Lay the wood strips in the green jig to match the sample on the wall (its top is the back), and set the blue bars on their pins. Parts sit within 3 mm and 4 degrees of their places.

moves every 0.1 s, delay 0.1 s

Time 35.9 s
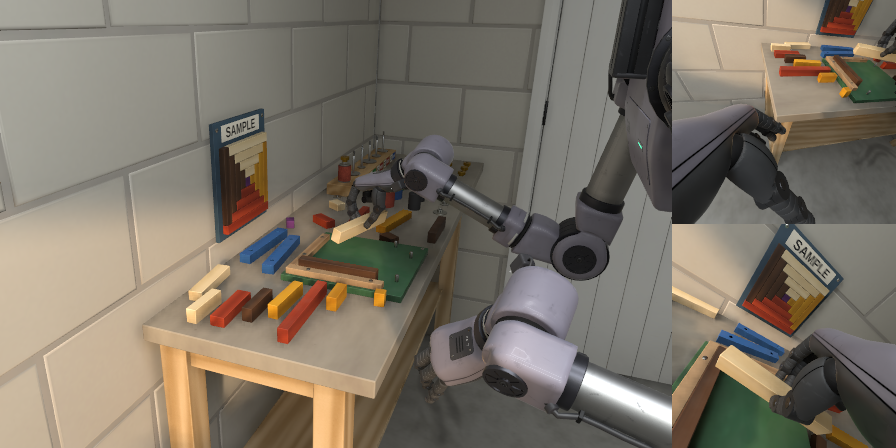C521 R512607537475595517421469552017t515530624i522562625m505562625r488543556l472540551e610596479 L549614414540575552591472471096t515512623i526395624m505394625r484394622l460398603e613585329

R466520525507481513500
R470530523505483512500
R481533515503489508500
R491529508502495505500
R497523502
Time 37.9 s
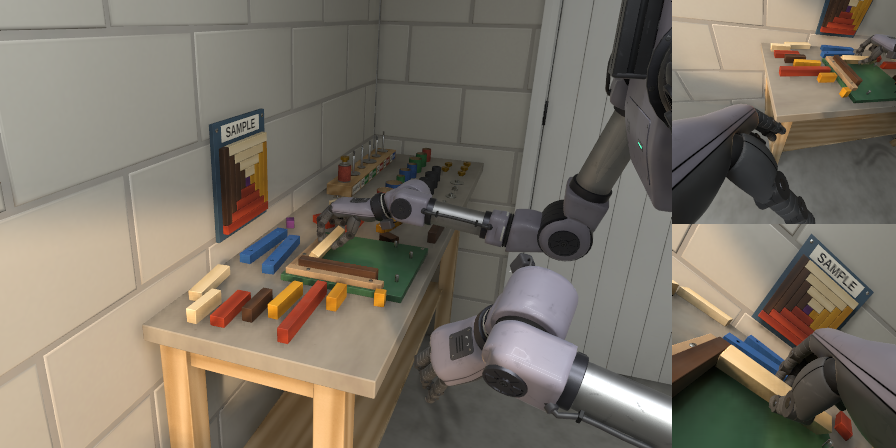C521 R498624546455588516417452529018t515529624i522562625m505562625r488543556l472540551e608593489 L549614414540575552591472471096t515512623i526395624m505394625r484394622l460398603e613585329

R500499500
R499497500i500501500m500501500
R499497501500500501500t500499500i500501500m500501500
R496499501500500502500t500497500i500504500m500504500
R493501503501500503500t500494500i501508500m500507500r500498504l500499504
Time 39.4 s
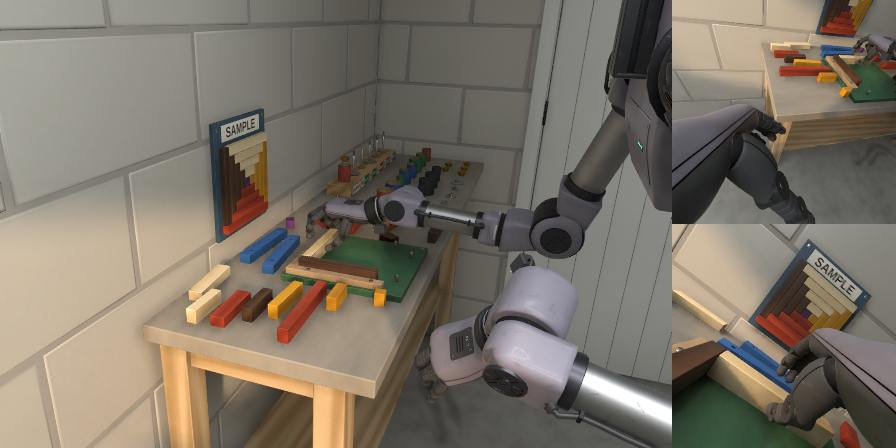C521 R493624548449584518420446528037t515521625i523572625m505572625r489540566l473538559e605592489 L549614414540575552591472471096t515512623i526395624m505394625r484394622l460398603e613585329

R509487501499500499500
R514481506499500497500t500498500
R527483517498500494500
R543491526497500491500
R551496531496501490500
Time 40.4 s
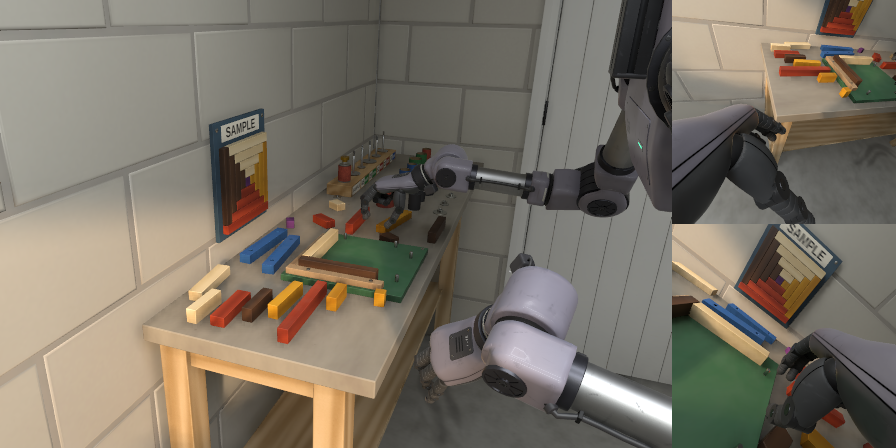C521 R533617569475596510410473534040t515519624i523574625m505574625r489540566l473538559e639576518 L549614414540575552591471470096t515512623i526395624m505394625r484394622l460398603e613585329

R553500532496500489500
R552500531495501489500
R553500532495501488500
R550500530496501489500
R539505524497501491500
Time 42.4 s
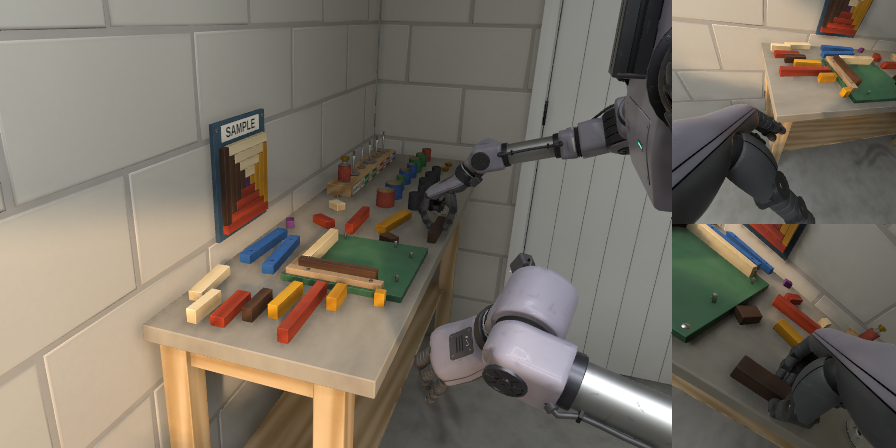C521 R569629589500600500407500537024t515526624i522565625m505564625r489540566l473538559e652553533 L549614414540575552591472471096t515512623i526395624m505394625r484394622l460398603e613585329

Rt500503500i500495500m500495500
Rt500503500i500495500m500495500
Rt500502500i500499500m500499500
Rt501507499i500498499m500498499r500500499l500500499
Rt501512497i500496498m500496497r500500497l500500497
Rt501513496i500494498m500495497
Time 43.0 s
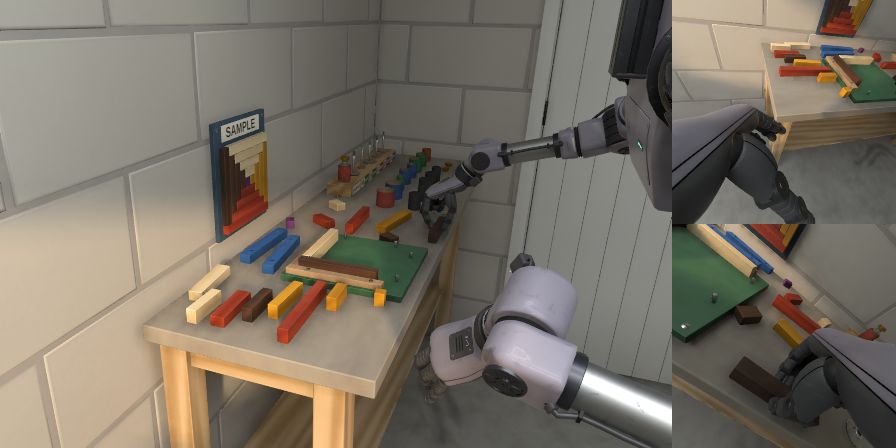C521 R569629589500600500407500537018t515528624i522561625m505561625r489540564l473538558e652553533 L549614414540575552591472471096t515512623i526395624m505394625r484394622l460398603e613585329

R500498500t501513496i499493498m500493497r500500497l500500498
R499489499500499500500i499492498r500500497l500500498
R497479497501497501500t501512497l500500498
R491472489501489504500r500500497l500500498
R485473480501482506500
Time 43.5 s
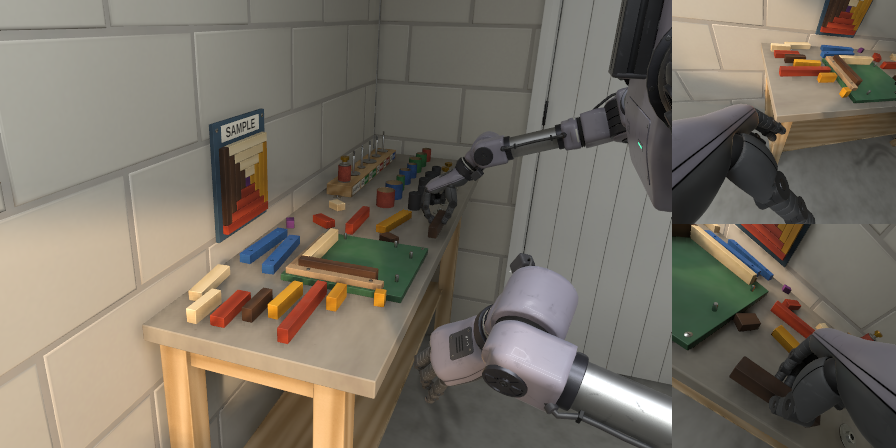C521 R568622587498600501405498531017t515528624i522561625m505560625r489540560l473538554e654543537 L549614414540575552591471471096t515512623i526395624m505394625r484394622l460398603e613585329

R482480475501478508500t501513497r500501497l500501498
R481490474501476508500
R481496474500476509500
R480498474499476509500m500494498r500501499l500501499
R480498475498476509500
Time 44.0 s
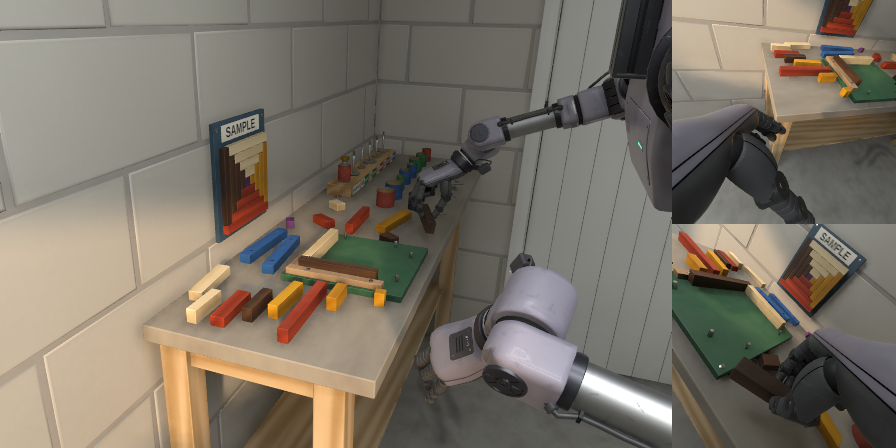C521 R558617574484599499402483490017t515528624i522560625m505560625r488541557l472539552e652540540 L549614414540575552591472471096t515512623i526395624m505394625r484394622l460398603e613585329

R480499475497476508500
R482499478497479507500r500501499l500501499
R486499484498485506500
R491499490499490504500
R494500493499493502500
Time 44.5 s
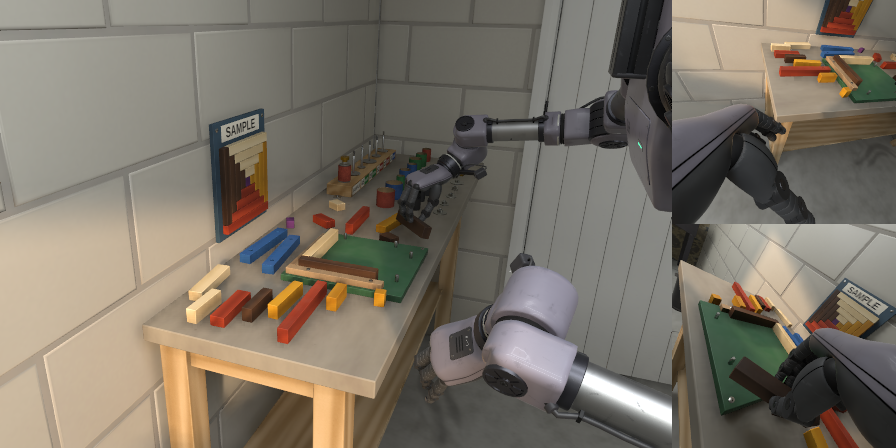C521 R549616564474596489412472461017t515528624i522560625m505560625r488543555l472540551e644553536 L549614414540575552591472471096t515512623i526395624m505394625r484394622l460398603e613585329

hold
R499500499499499500500
hold
hold
B500500502
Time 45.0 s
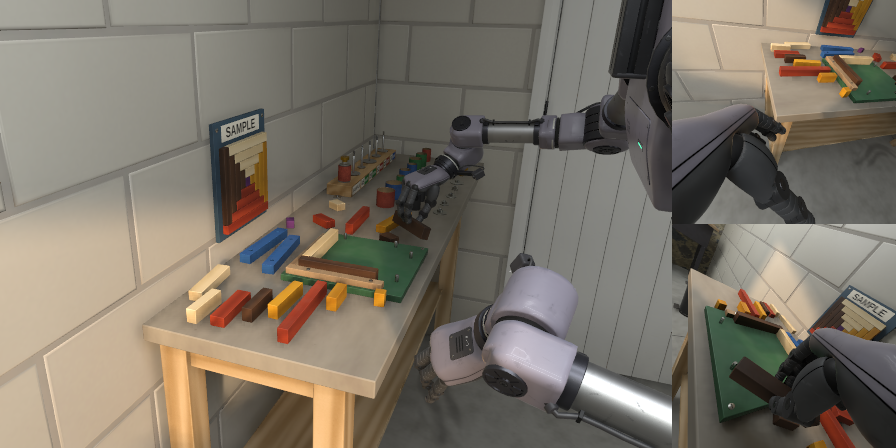C521 R548616563474596487414471459017t515528624i522560625m505560625r488543555l472540551e643554536 L549614414540575552591472471096t515512623i526395624m505394625r484394622l460398603e613585329

B500500511
B499500528
B499501546
B499501557
B499501557
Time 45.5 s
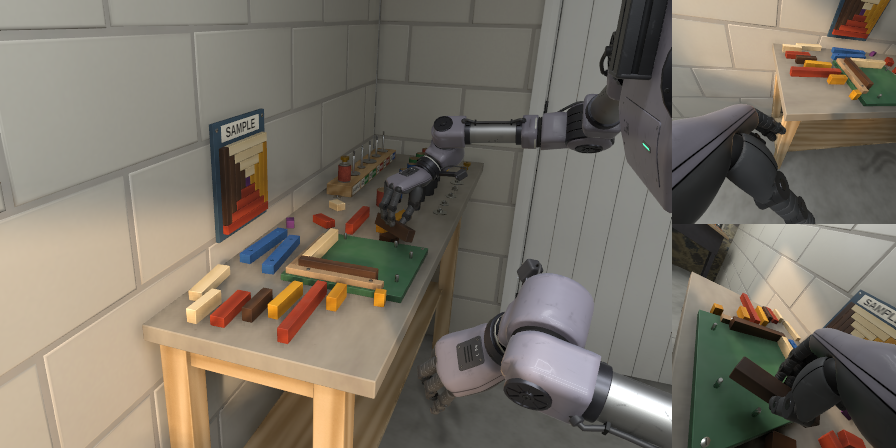C521 R531616555476596484419471449017t515528624i522560625m505560625r488543555l472540551e628554539 L549614407534575557594472481096t515512623i526395624m505394625r484394622l460398603e622585330

B499501549
B499501534
hold
hold
hold
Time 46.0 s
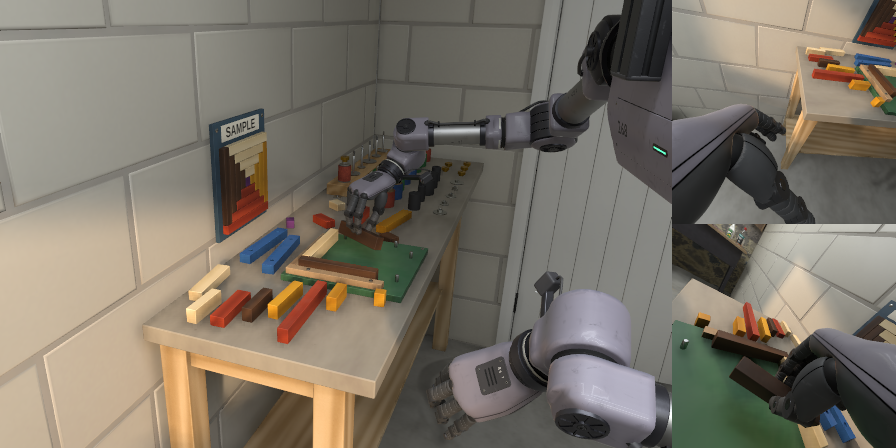C521 R517616546478596482425471441017t515528624i522560625m505560625r488543555l472540551e615554539 L550614400528575560595472491096t515512623i526395624m505394625r484394622l460398603e630585331

hold
hold
R497500494499495501500
R494501488498489503500
R489502479496483504500
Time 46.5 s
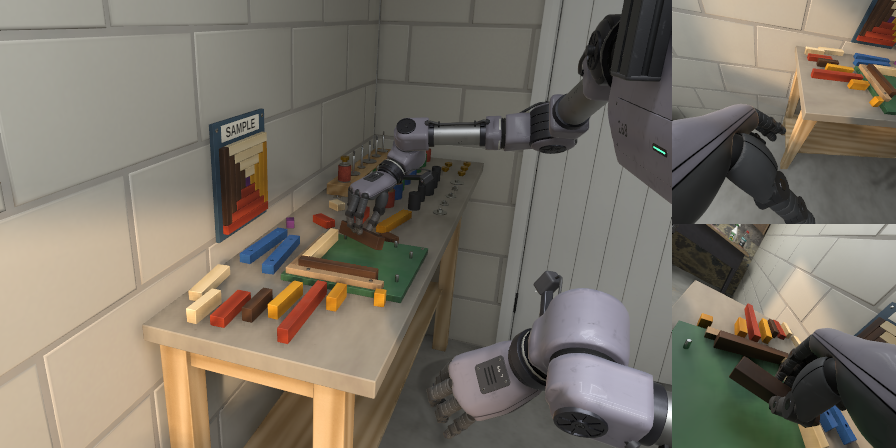C521 R516616543477595479429469436017t515528624i522560625m505560625r488543555l472540551e613557538 L550614400528575560595472491096t515512623i526395624m505394625r484394622l460398603e630585331

R486503475494478504500
R484503471493475505500
R483504471492475505500
R487508476494479503500
R490513482495484501500
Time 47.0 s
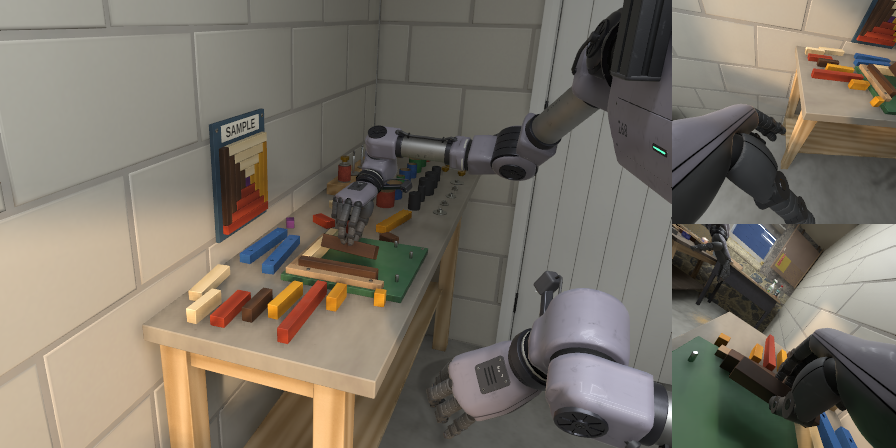C521 R509618529481590460462456419017t515528624i522560625m505560625r488543555l472540551e589568527 L550614400528575560595472491096t515512623i526395624m505394625r484394622l460398603e630585331

R495515490497491500500
R497513495499496500500
R499508498
hold
hold
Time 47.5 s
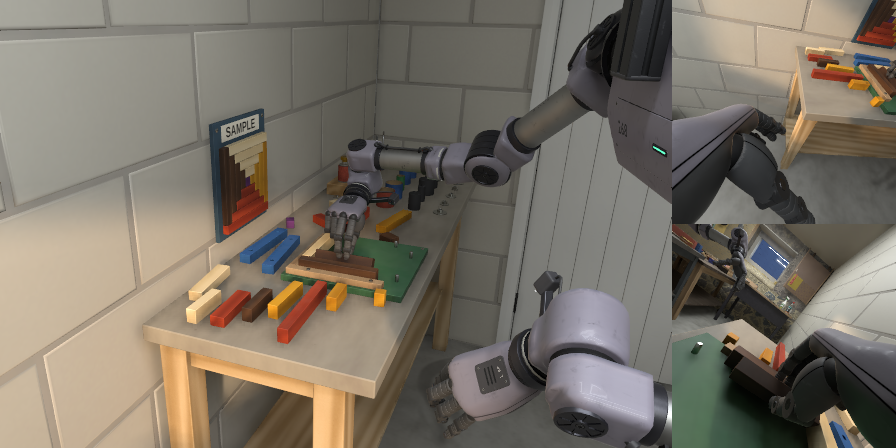C521 R508623526484589456469453417017t515528624i522560625m505560625r488543555l472540551e580568522 L550614400528575560595472491096t515512623i526395624m505394625r484394622l460398603e630585331

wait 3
R500500501
hold
hold
R500500500
hold
Rt501510497i500495498m500496498
R498502500500499500500t500504499i500498499m500498499
R497504500t500499500i500501500m500501500
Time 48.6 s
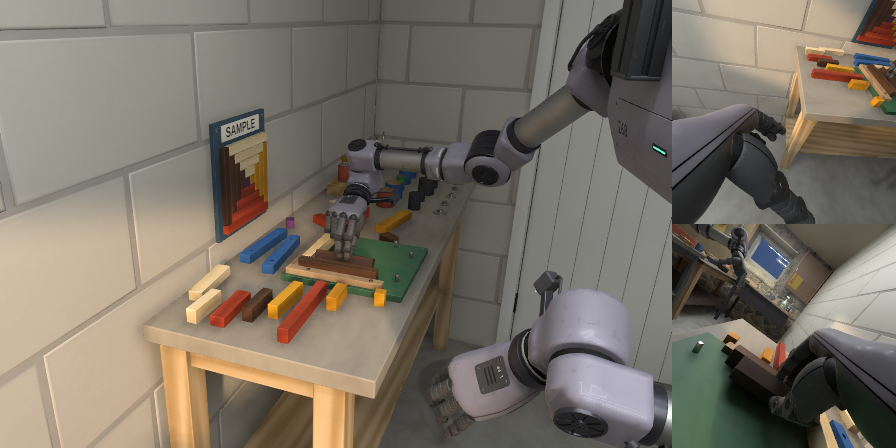C521 R508624526485589456469454417018t515528624i522561625m505561625r488543555l472540551e579568522 L550614400528575560595472491096t515512623i526395624m505394625r484394622l460398603e630585331

R497502499
Ri500501500m500501500
R500498500t500499500i500501500m500501500
R499497499499500500500t500497500i500503500m500503500
R499498496497500500500t500493500i501508500m500508500r500499503l500499502
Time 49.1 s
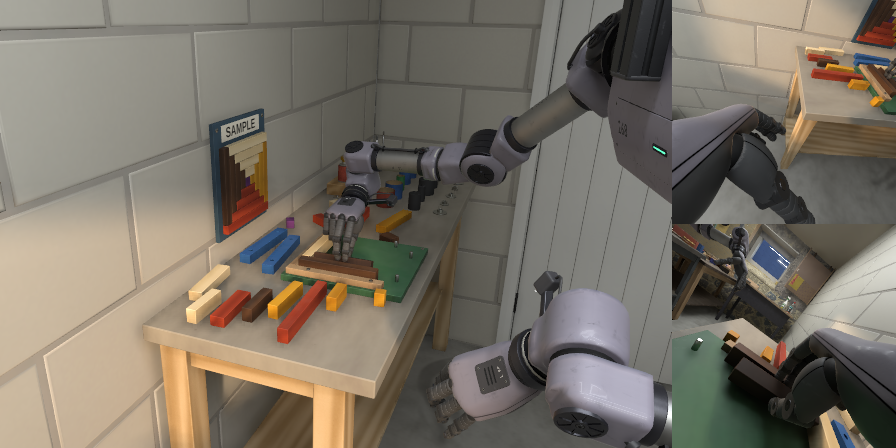C521 R507624526485589456470454417022t515526624i522563625m505563626r488543555l472540551e577568522 L550614400528575560595472491096t515512623i526395624m505394625r484394622l460398603e630585331

R498500493496500501500t500495500i501508500m500508500r500498506l501498505
R497502492495500502500t500498500r500497506l501497506
R496502492495500502500t500501500r500499506l500499505
R497501493496500501500i500501500r500500505l500500504
R499501495l500500502
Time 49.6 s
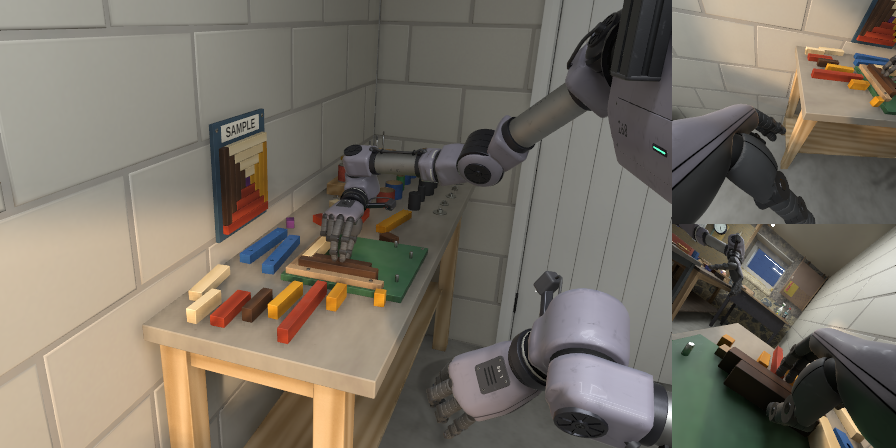C521 R505624522483585449471447421035t515521624i523571625m505571626r489540563l473538558e575567520 L549614400528575560595472491096t515512623i526395624m505394625r484394622l460398603e630585331

hold
Rt501503500
hold
Rt501504500
R500501499t501503500i500502500m500502500
R501499502t501499500i501505500m500506500
R502495506t501494500i501508500m500509500
R501487507501502500500t501489499i501510500m500510500
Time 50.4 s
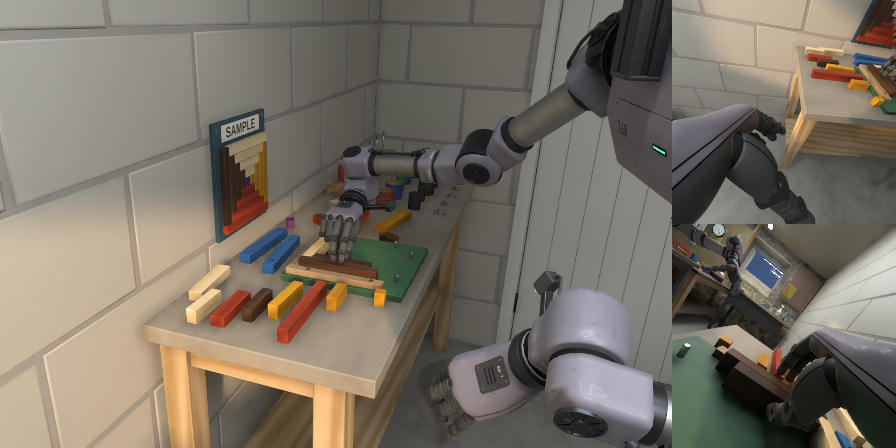C521 R505624522483584449471446421041t515519625i523575625m505575626r489540566l473538559e575567521 L550614400528575560595472491096t515512623i526395624m505394625r484394622l460398603e630585331

R499480506502506499500t500488500i501511500m500510500
R498478504503513498500t500488500i501511500m500510500
R496479505504520498500t500492500i501508500m500508500
R494481506504523498500
R493484506504523498500
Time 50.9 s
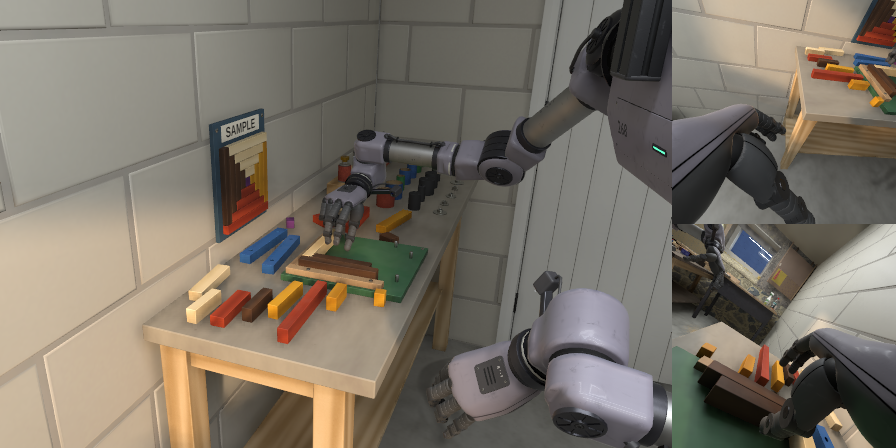C521 R504614526476588458453452426073t515503625i525591626m505590626r489540566l473538559e594568528 L550614400528575560595471491096t515512623i526395624m505394625r484394622l460398603e630585331

R494487504503520498500
R496491504503515499500
R497494503502510499500
R497496502501507500500
R499498501500504500500
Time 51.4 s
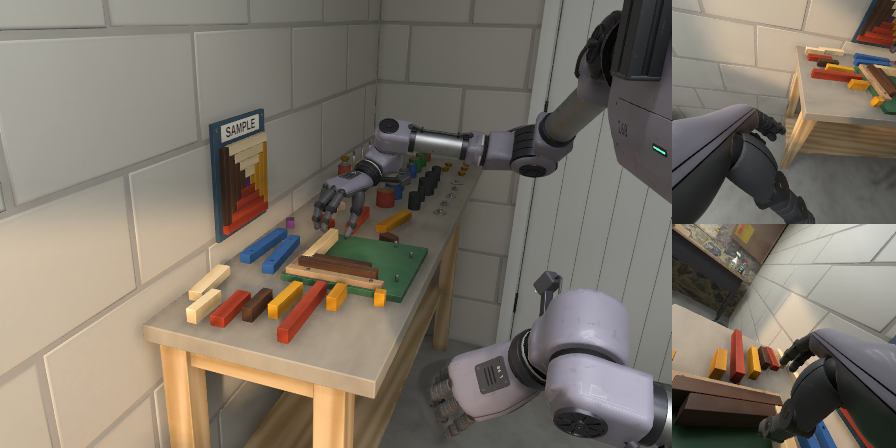C521 R501609528469590470433457439074t515502624i525591626m505591626r489540566l473538559e606565532 L550614400528575560595471491096t515512623i526395624m505394625r484394622l460398603e630585331

hold
hold
hold
B503499505
B512496519
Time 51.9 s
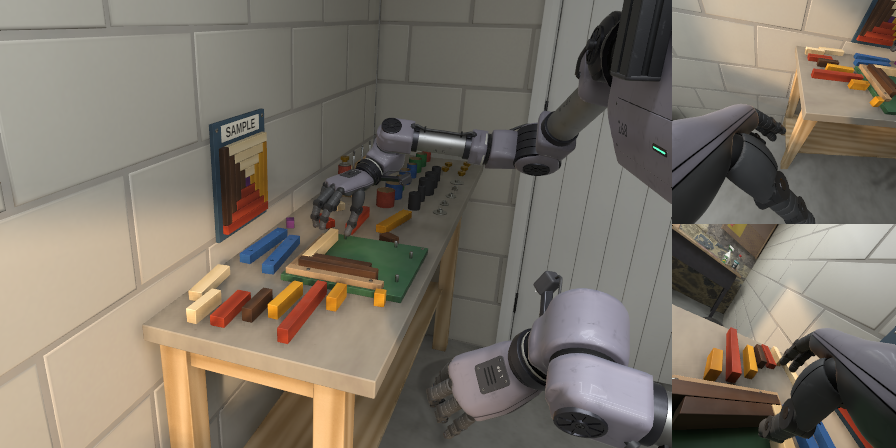C521 R501609528469590471432457441074t515502624i525591626m505591626r489540566l473538559e605565532 L550615400528575560595471491096t515512623i526395624m505394625r484394622l460398603e630585331

B523493537
B533490553
R498499500 B537490558
B533490553
B525492541
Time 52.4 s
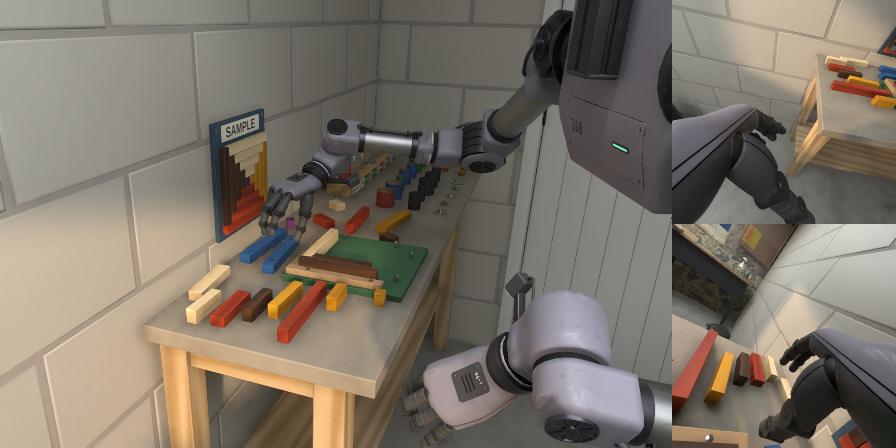C521 R467609514474590466443457430074t515502624i525591626m505591626r489540566l473538559e570565536 L537614396517575564596472507096t515512623i526395624m505394625r484394622l460398603e628585342

B512496520
hold
hold
hold
hold
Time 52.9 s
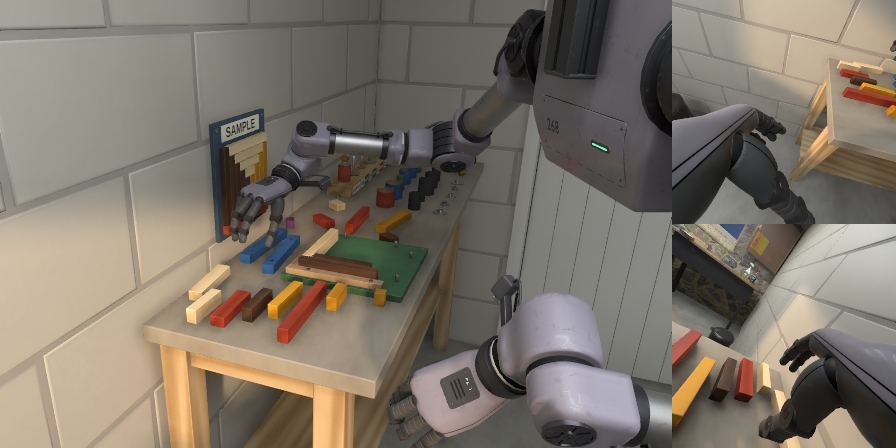C521 R461609511475590465445457428074t515502624i525591626m505591626r489540566l473538559e563565536 L535614395515575564595471511096t515512623i526395624m505394625r484394622l460398603e628585344

hold
R498501501501505499500
R495503502503511498500
R493505503504519496500
R490506504504524496500
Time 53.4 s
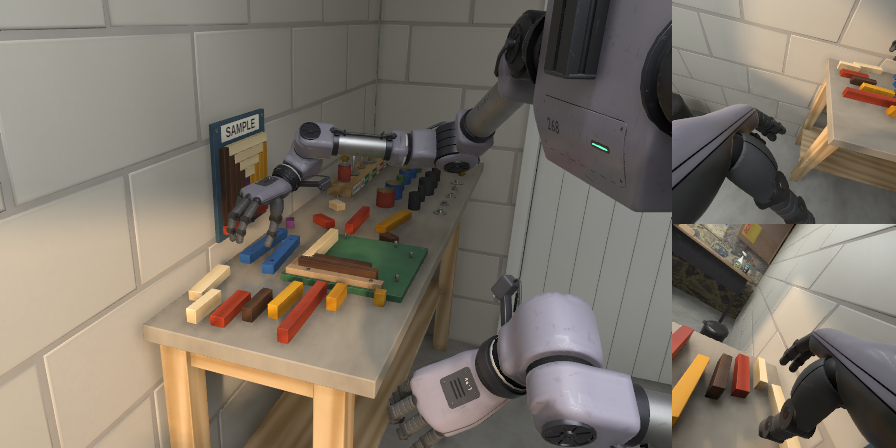C521 R459610512474592472434462435074t515502624i525591626m505591626r489540566l473538559e566566535 L535614395515575564595472511096t515512623i526395624m505394625r484394622l460398603e628585344

R489507505504527495500
R488507505504528495500
R487506505504528495500
R487506505504528495500
R487506505503528494500
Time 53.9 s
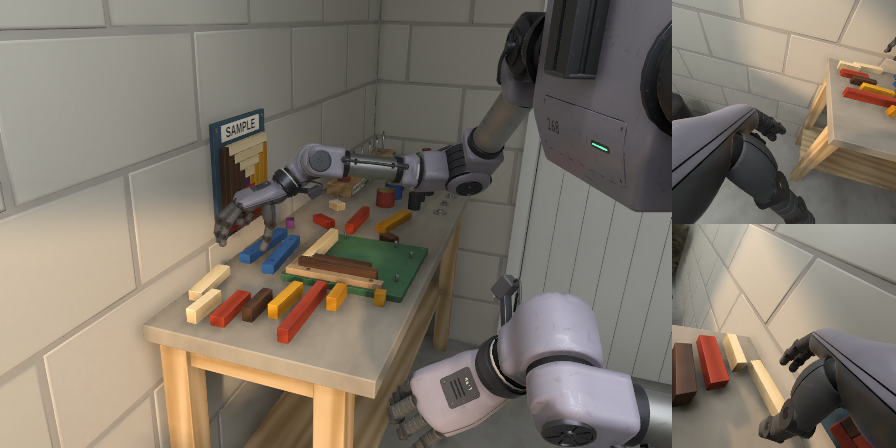C521 R453613515474596491408472472074t515502624i525591626m505591626r489540566l473538559e568578524 L535614395515575564595472511096t515512623i526395624m505394625r484394622l460398603e628585344

R487506505502528493500
R486507506502528493500
R486508506502527493500
R489513505501523494500
R492517504500518495500
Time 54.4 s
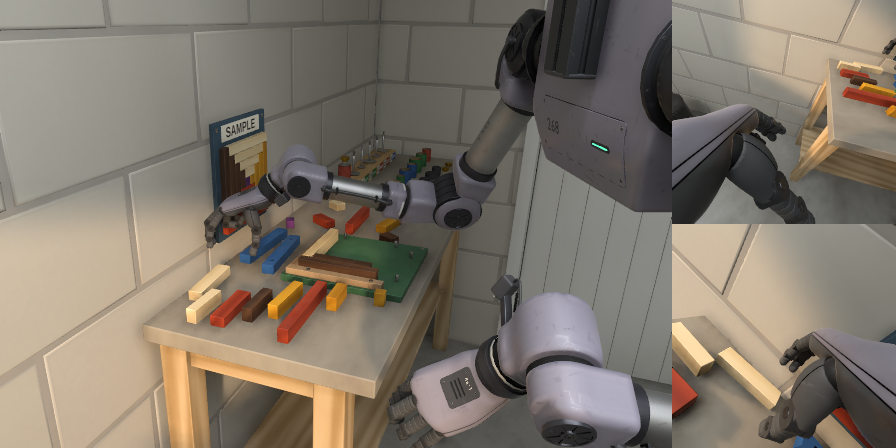C521 R446618519484599502403484517074t515502624i525591626m505591626r489540566l473538559e558587505 L535614395515575564595472511096t515512623i526395624m505394625r484394622l460398603e628585344

R496519502501510497500
R498516501501505499500
R500510500
hold
hold
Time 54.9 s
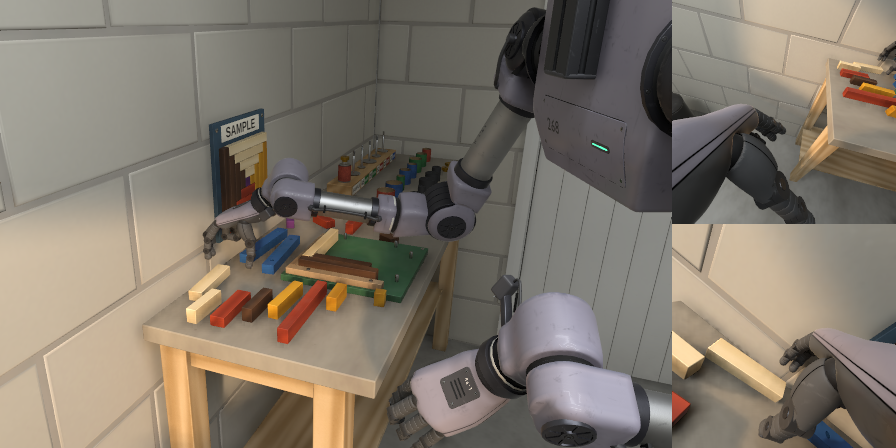C521 R445624519486599504405486526074t515502624i525591626m505591626r489540566l473538559e555589500 L535614395515575564595472511096t515512623i526395624m505394625r484394622l460398603e628585344

hold
R500505501
R499511501
R499515500
R500515500
R501510500
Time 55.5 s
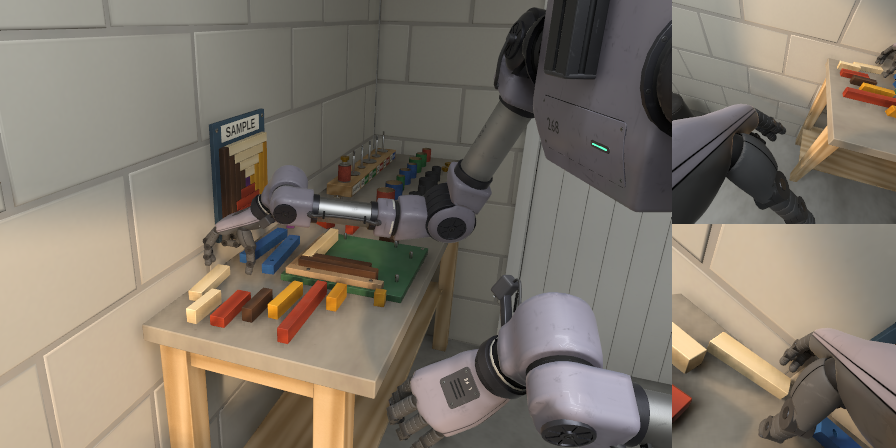C521 R445629519487599504404486526074t515502624i525591626m505591626r489540566l473538559e555589498 L535614395515575564595472511096t515512623i526395624m505394625r484394622l460398603e628585344

R503505499
R506502498
R510501497
R512500497
R512500497
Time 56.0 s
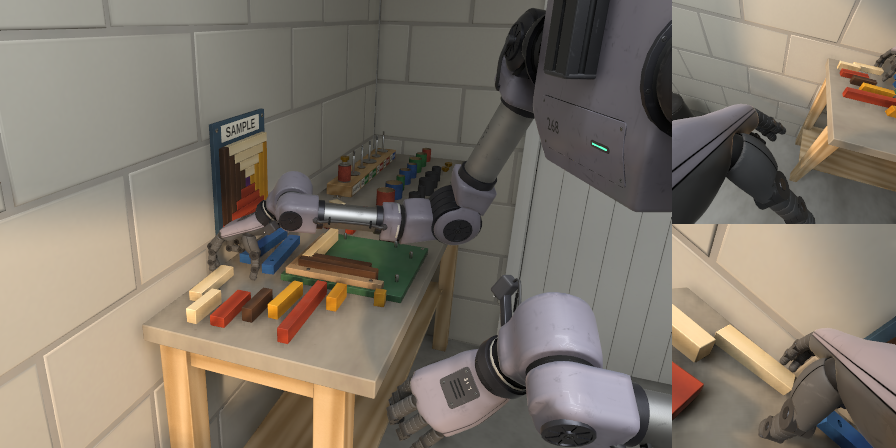C521 R449630518486599504405486526075t515502624i525592626m505592626r489540566l473538559e559590499 L535614395515575564595471511096t515512623i526395624m505394625r484394622l460398603e628585344

R511500497
R511500497
R510500498
R510500498
R510501498
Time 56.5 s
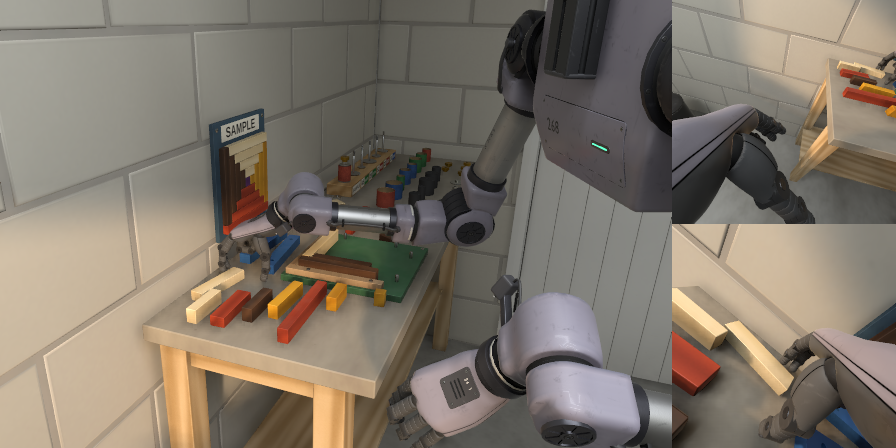C521 R454630517486599504405486526075t515502624i525592626m505592626r489540566l473538559e565591499 L535614395515575564595471511096t515512623i526395624m505394625r484394622l460398603e628585344

R510500497
R507500498
hold
hold
hold
R498498501t500504500i500497500m500497500
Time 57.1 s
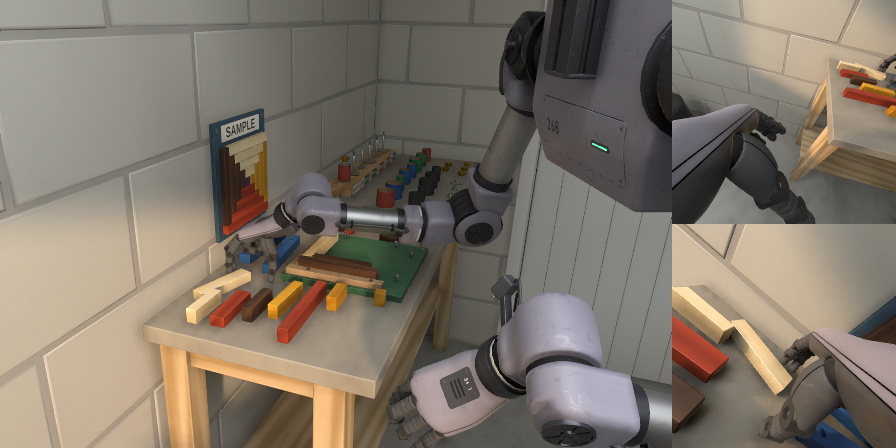C521 R457630516486599504404486526075t515502624i525592626m505592626r489540566l473538559e568592500 L535614395515575564595472511096t515512623i526395624m505394625r484394622l460398603e628585344

R497494501t500507500i499494500m500493500
R497485500500501499500t500510500i499491500m500490500
R495476498499503498500t500510500i499490500m500494500
R487472492497510493500t500504500i500496500m500495500
R479474487495516487500t500503500i500496500m500496500
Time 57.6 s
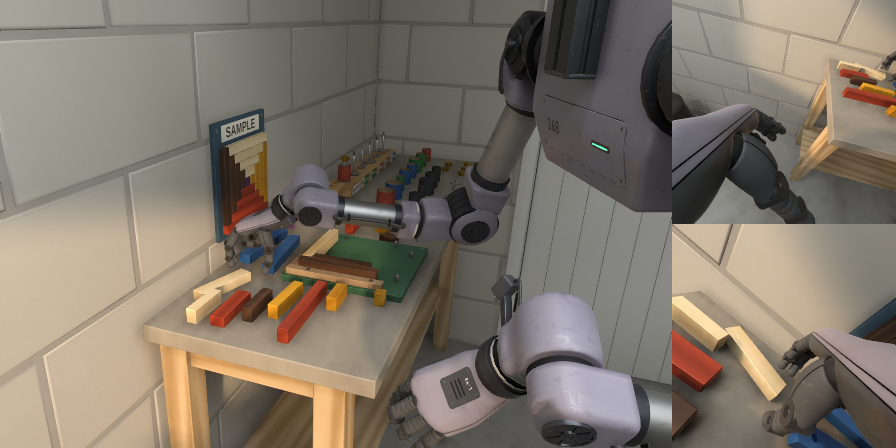C521 R455623516489599503405488529053t515514624i524581626m505582626r489540566l473538559e562591499 L535614395515575564595471511096t515512623i526395624m505394625r484394622l460398603e628585344

R473483482494520484500t500502500i500498500m500497499
R474494483493520485500t499500500i500499500
R480505486494517488500t500501500i500499500m500498500
R486511490495512491500t500506500i500496500m500496500r500500499
R492515494497507494500t500501500i500499500m500500501r500500501
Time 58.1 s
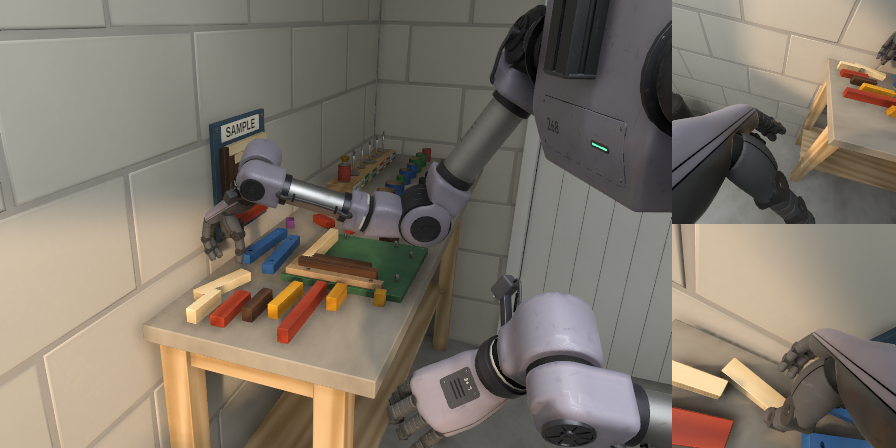C521 R445619508511599491419514557048t515515624i523579626m505578625r489540566l473538559e537585485 L534614395515575564595472511096t515512623i526395624m505394625r484394622l460398603e628585344

R496514497t500499500m500501500r500500501
R499509499m500502500
hold
hold
R500500500
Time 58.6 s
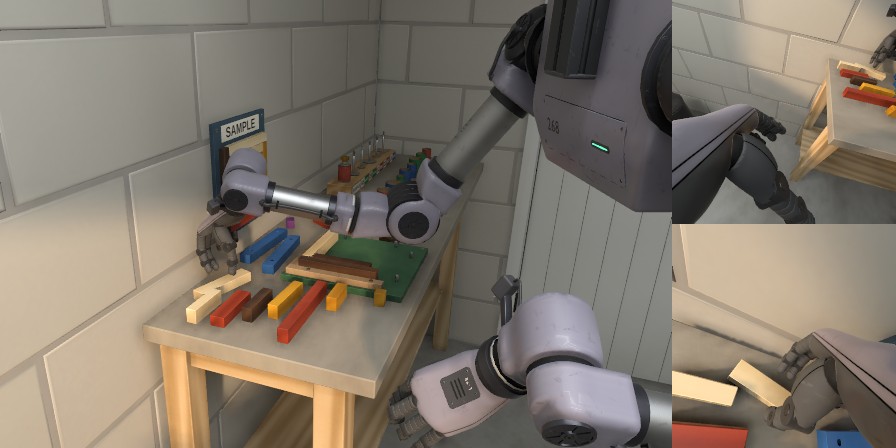C521 R443624507515598489422518560048t515516625i523578626m505578625r489540566l473538559e535584484 L535614395515575564595472511096t515512623i526395624m505394625r484394622l460398603e628585344

R500502500t500502500i500498500m500498500
R500507500t500506500i499495500m500495500
R500513499i499495500m500495500
R501518499t500505500i499494500m500495500
R500518500t500504500i499494500m500495500
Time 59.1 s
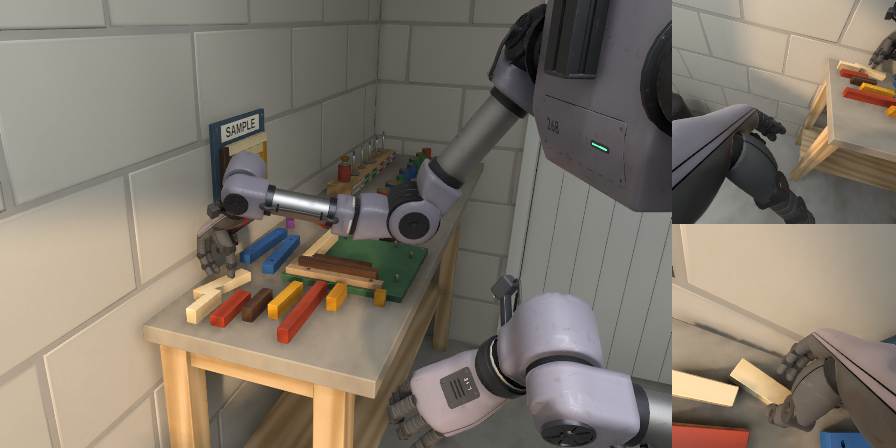C521 R443627507515598489422518560038t515521625i523573626m505573625r489540566l473538559e535584483 L535614395515575564595472511096t515512623i526395624m505394625r484394622l460398603e628585344

R500512500t500504500i499494500m500495500
R500505500t500504500i499494500m500495500
Rt500505500i500496500m500495500
Rt500500499i500499500m500498500
Rt500506499i500496499m500498499r500500499
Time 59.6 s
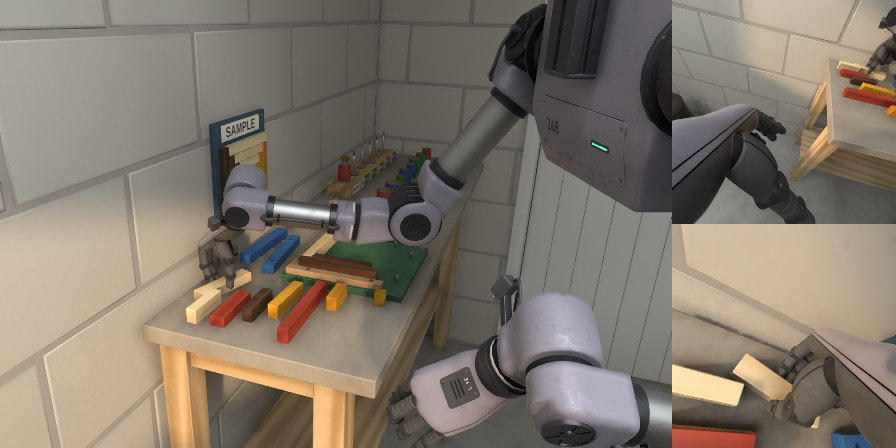C521 R443631507515598489422518560029t515523625i522567626m505567626r489540566l473538559e536585483 L535614395515575564595472511096t515512623i526395624m505394625r484394622l460398603e628585344

Rt501511497i499494498m500496498r500500497l500500498
Rt501515497i499492498m500495498
Rr500500497l500500497
Rm500494498r500500497
Rr500500497l500500498
R500498500r500500497l500500498
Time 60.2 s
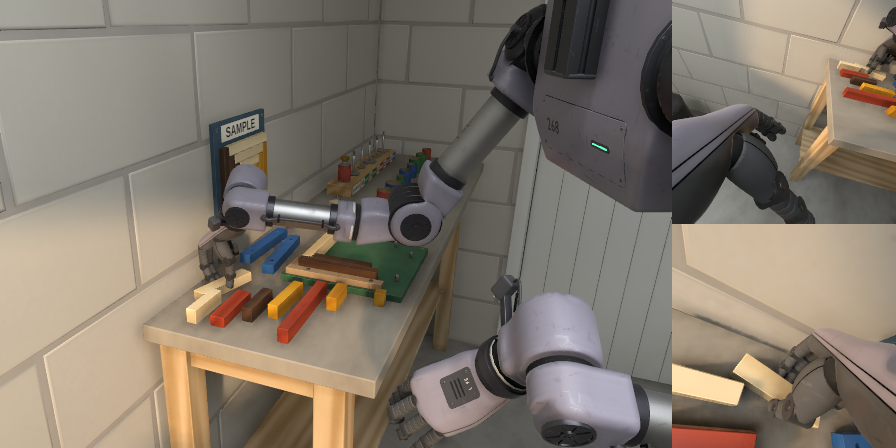C521 R443631507515598489422518560026t515525624i522566626m505566625r489540562l473538556e536585483 L535614395515575564595472511096t515512623i526395624m505394625r484394622l460398603e628585344

R502488502
R505476505501499502500i499492498r500501497l500501498
R517468517505497507500
R531469530509494513500
R543479541512492517500r500501498l500501498
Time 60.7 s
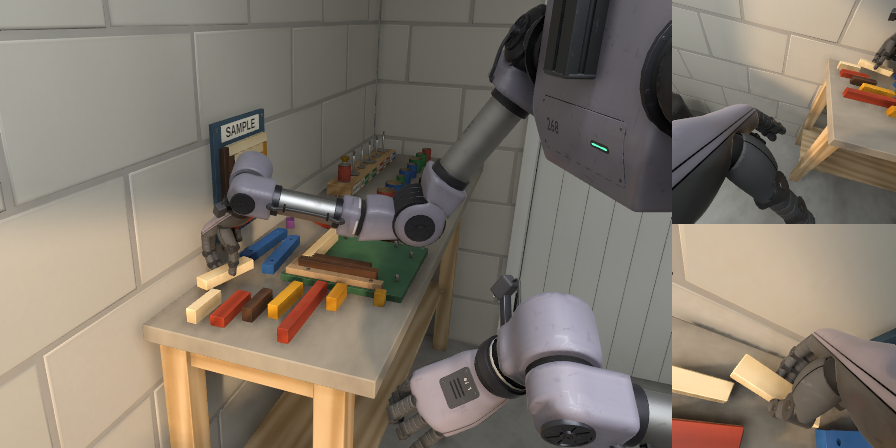C521 R447621511508599494420510559026t515525624i522566626m505566625r488541557l473539553e546588490 L534614395515575564595472510096t515512623i526395624m505394625r484394622l460398603e628585344

R547489545513492519500
R549496546512492520500
R548498546511491520500
R539499538509492517500
R531500530507493515500
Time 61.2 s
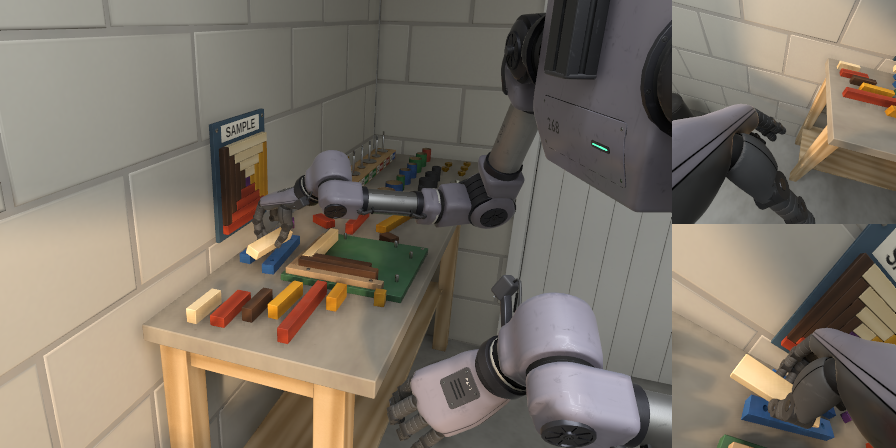C521 R470616535474596515415470544026t515525624i522566626m505566625r488542556l472539551e588580522 L535614395516575564595471510096t515512623i526395624m505394625r484394622l460398603e627585344

R527501526505495513500
R527501526505495512500
R525501524504495511500
R521502520503495510500
R516501516502496508500
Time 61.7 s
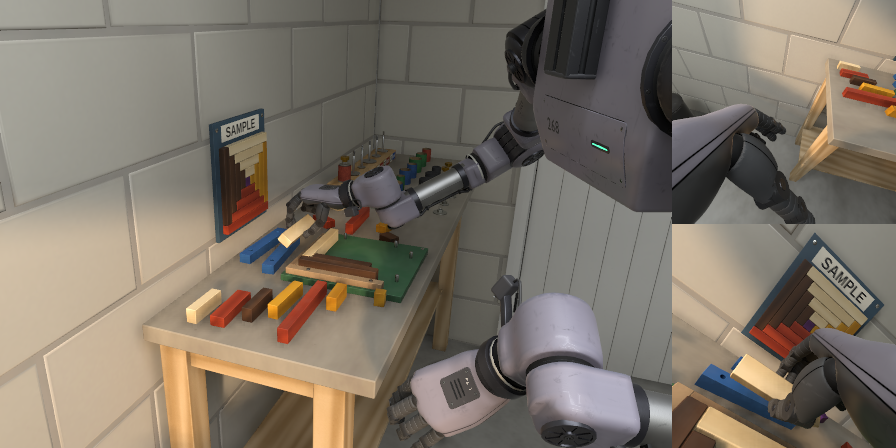C521 R483616548453586521421449533026t515525624i522566626m505566625r488542556l472539551e599554543 L535614395515575564595471510096t515512623i526395624m505394625r484394622l460398603e628585344

R511500512501498506500
R505500506500499503500
R502500502
hold
hold
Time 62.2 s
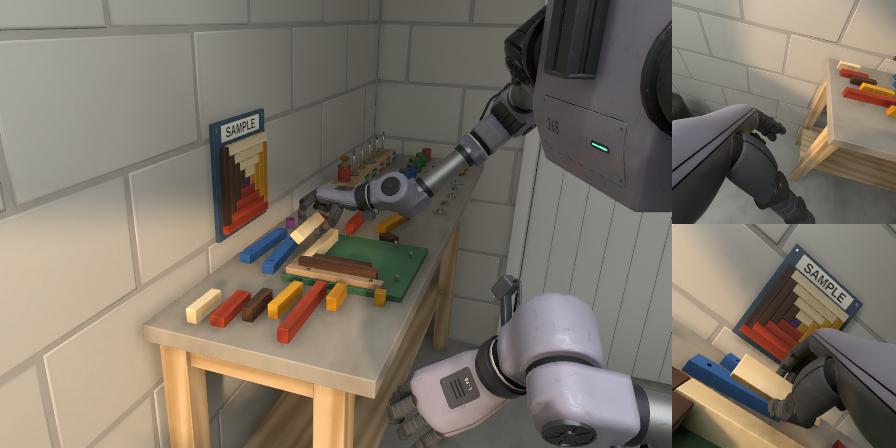C521 R487616552447582520423443529026t515525624i522566626m505566625r488542556l472539551e598547547 L535614395515575564595472511096t515512623i526395624m505394625r484394622l460398603e628585344

B498501500
B488505500
Rt503514497r500501500l500501500 B474512500
B463517500
B460518500
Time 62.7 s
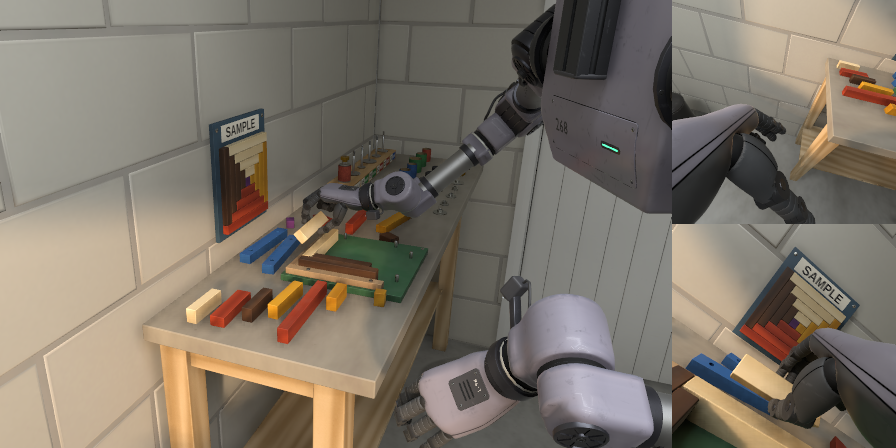C521 R494616549447582520423443529026t515525624i522566626m505566625r488543556l472540551e607547543 L541614392515575564595471510096t515512623i526395624m505394625r484394622l460398603e637585341

B467515500
B483508500
hold
hold
Rt500514497m500495498
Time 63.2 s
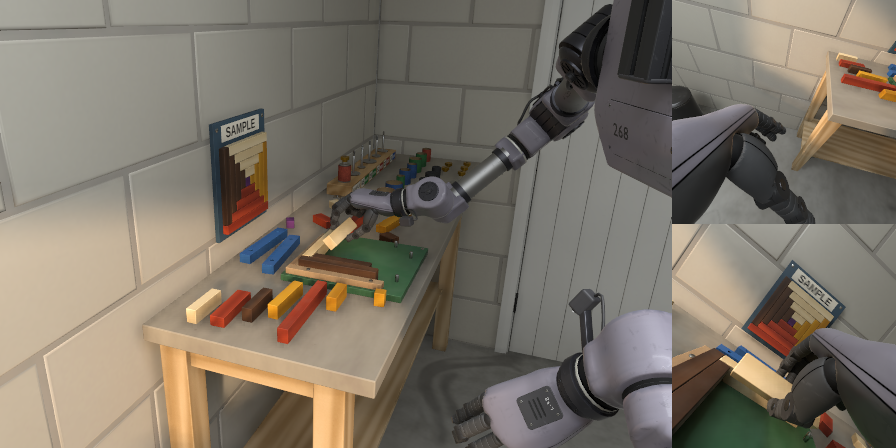C521 R505616545446582521423443529026t516525624i522566626m505566625r488543556l472540551e616547540 L552614388515575564595472511096t515512623i526395624m505394625r484394622l460398603e646585337

hold
hold
R500507500
R500515500500499501500
R501521499
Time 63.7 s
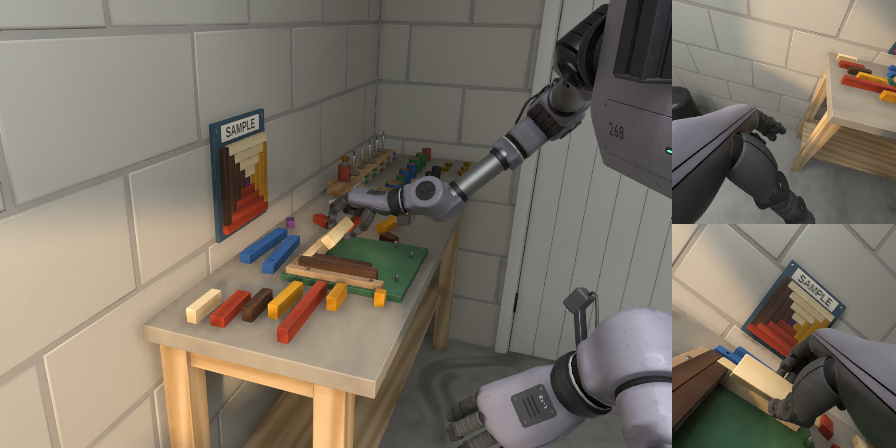C521 R505618545446582520423443529026t515525624i522566626m505567625r488543556l472540551e616551537 L552614388515575564595472511096t515512623i526395624m505394625r484394622l460398603e645585337

R500520500
R500513500499500500500
hold
hold
hold
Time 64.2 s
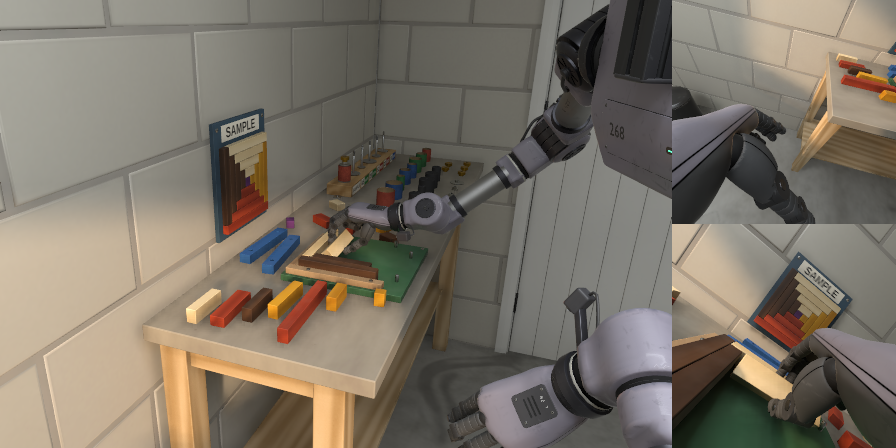C521 R505625545446582520424442529026t515525624i522566626m505567625r488543556l472540551e617557534 L552614388515575564595472511096t515512623i526395624m505394625r484394622l460398603e645585337

R499503499t502510498i499494499m500496499
R498506498499500501500t501503499i500498499m500499499
R498505498t500499500i500501500m500501500
hold
R501501500t500499500m500501500
